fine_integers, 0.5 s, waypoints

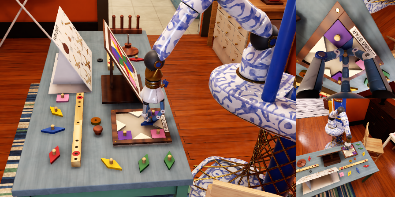R 282 399 35, 1 0 -100, -90 44 -1, 9, tips 0 -13 145, 10 6 145, -11 6 145. Base. Camera -387 1296 834, 51 -67 -54, -78 -63 4
28222,39947,3461,-16586,26639,-119,878,0,-1333,14497,1032,575,14497,-1054,578,14482,0,0,0

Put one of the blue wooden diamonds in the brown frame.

28222,39959,3495,-16584,26639,-119,1729,0,-1890,14525,1575,858,14526,-1594,878,14518,0,0,0
